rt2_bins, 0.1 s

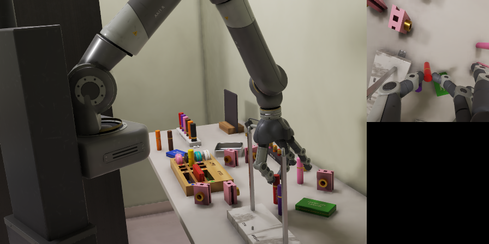R 518 -190 106, 6 -1 -100, 99 -15 6, 15, tips 0 -20 175, 30 105 172, 0 18 177, -30 105 172. Base. Camera -485 -940 593, 64 73 -24, 73 -67 -8

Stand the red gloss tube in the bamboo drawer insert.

0 128 143 135 127 128 137 255 128 128 128 128 127 128 128 128 128 128 127 128 128 128 128
